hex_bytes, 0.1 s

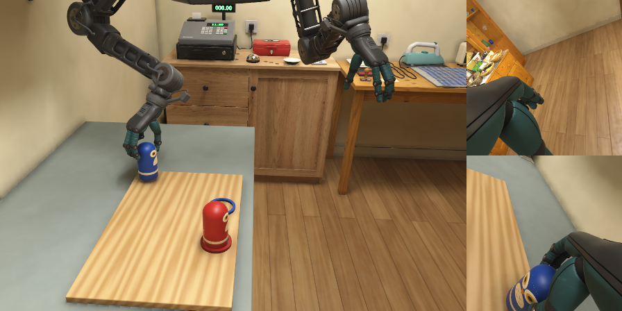R -249 493 960, 0 100 1, -72 0 -69, 52, tips 15 13 124, 24 79 125, 7 79 125, -10 41 63. L 350 301 949, 0 100 0, -52 0 85, 96, tips 15 12 123, 21 -106 124, 4 -106 125, -13 -107 122. Base. Camera 1405, 1 47 89, 100 -1 0

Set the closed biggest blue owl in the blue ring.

86C7E57468008008009E9800800800800800800800800800800800800800800800800800800000800800800800800800800800800800800800800800800
